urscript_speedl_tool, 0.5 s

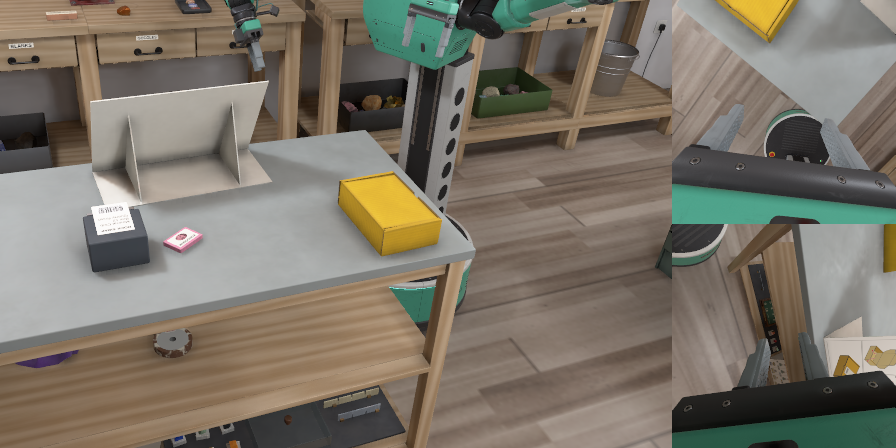R -172 807 2024, 33 82 -47, 30 -56 -77, 34. L 262 620 1749, -16 97 -20, -78 0 63, 90. Base. Camera 1823, 4 56 83, 100 -7 0

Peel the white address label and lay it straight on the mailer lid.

speedl(in_tool([0.000, 0.000, 0.000, 0.00, 0.00, 0.00]), a=5) # right
rq_move(177) # right
speedl(in_tool([0.000, 0.000, 0.000, 0.00, 0.00, 0.00]), a=5) # left
rq_move(46) # left
set_base([-0.007, -0.114, 0.075])
